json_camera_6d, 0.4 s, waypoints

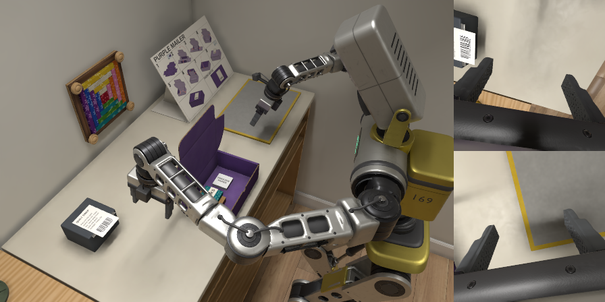R 120 -134 1442, -33 55 77, 47 -61 64, 85. L -198 146 1017, -12 67 73, 90 39 -21, 90. Base. Camera 1010, 0 -72 -69
{"right": {"position": [0.120, -0.134, 1.442], "rotation": [-0.820, -0.569, 0.059, 0.470, -0.611, 0.637], "gripper": 0.085}, "left": {"position": [-0.198, 0.146, 1.017], "rotation": [0.428, -0.628, 0.650, 0.896, 0.391, -0.212], "gripper": 0.090}, "base": [0.000, 0.000, 0.000]}

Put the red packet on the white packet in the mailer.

{"right": {"position": [0.163, -0.220, 1.549], "rotation": [-0.814, -0.573, 0.089, 0.492, -0.601, 0.630], "gripper": 0.085}, "left": {"position": [-0.198, 0.146, 1.018], "rotation": [0.428, -0.627, 0.650, 0.896, 0.391, -0.213], "gripper": 0.090}, "base": [0.000, 0.000, 0.000]}
